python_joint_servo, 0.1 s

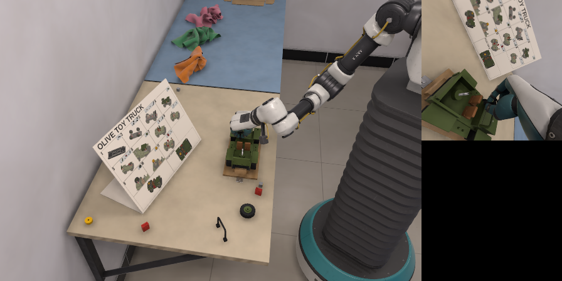R joints 4 24 91 -19 -91 51, 368 -497 895, -31 -20 -93, 50 -86 2, 0, tips 15 37 124, 16 55 126, 6 44 68, -10 41 61, -22 40 55. Torso joints 448. Base. Camera 1227 88 1877, -54 -46 -70, -64 77 -1
arm.servo_j([0.077, 0.418, 1.583, -0.330, -1.583, 0.884])
arm.gripper.move(0.000)
arm.move_thumb(0.015, 0.037, 0.124)
arm.move_index(0.016, 0.055, 0.126)
arm.move_middle(0.006, 0.044, 0.068)
arm.move_ring(-0.010, 0.041, 0.061)
arm.move_little(-0.022, 0.040, 0.055)
torso.move(0.448)
base.move(0.000, 0.000, 0.000)

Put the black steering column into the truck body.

arm.servo_j([0.073, 0.413, 1.567, -0.334, -1.562, 0.888])
arm.gripper.move(0.001)
arm.move_thumb(0.015, 0.041, 0.123)
arm.move_index(0.017, 0.051, 0.124)
arm.move_middle(0.006, 0.043, 0.068)
arm.move_little(-0.021, 0.040, 0.055)
